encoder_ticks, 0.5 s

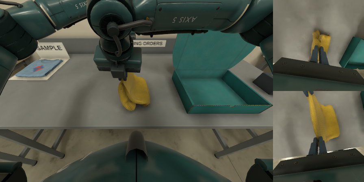R joints 115 9 -85 109 -90 92 101, 382 49 179, 44 5 -90, 0 -100 -6, 6. L joints 108 15 -89 65 -74 95 -128, 547 49 181, 4 -13 -99, 0 -99 13, 6. Torso joints 290. Base. Head 0 45. Camera 111 0 380, 71 0 -71, 0 -100 0
3353,2156,1081,3292,1022,3093,3197,6,3276,2219,1031,2783,1209,3127,591,6,290,0,0,2048,2048,2561

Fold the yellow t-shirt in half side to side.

3323,2020,1019,3201,981,3084,3222,5,3217,2330,1030,2865,1201,3084,554,6,290,0,0,2048,2047,2561
